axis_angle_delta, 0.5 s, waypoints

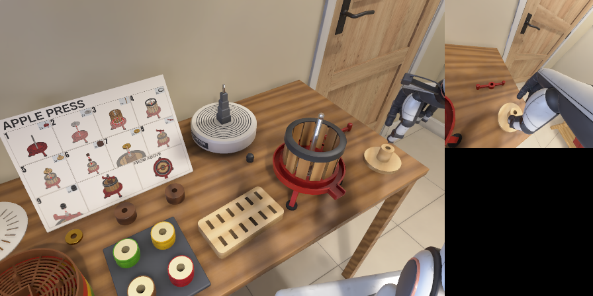R 558 -263 143, 6 16 -98, 90 -43 -1, 32, tips 21 29 177, 22 102 178, 9 62 105, -14 57 94, -30 55 85. Base. Camera -38 317 711, 72 -11 -69, -15 -99 0

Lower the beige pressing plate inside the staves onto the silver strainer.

position: 0.4 -2.4 -4.3; rotation: 0.48 -0.38 0.79 4.2; gripper: 3.1; thumb: 0.0 0.2 0.0; index: -0.1 0.1 0.0; middle: 0.0 0.0 0.1; ring: 0.0 0.1 0.0; little: 0.0 0.1 0.0
base: 0.0 0.0 0.0
